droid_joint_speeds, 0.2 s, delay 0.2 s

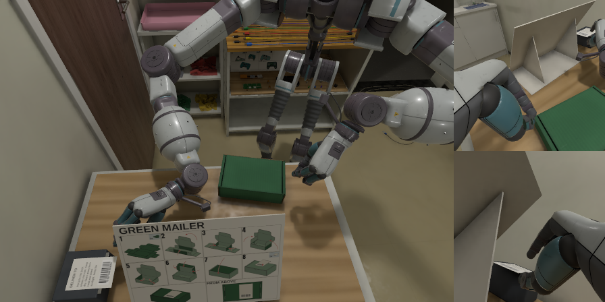R joints 92 38 -87 83 -31 -74 119, 986 -265 115, 83 -25 -50, 40 -35 85, 17, tips 21 32 153, 23 84 155, 8 55 93. L joints 98 61 -78 134 44 -65 94, 621 103 163, 4 -42 -91, -99 -10 0, 0, tips 18 -47 150, 26 -58 153, 9 -55 82. Torso joints 427. Base. Camera 1091 73 818, -56 -24 -79, -40 91 1

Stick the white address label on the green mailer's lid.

[-0.01, -0.02, 0.01, -0.03, -0.01, 0.02, 0.00, 0.86, 0.000, 0.000, 0.000, 0.000, 0.000, 0.000, 0.000, 0.000, 0.000, 0.00, 0.00, 0.00, -0.01, 0.00, 0.01, 0.00, 1.00, -0.010, 0.076, 0.021, -0.015, -0.077, 0.031, 0.000, -0.005, -0.012, 0.000, 0.000, 0.000, 0.00]
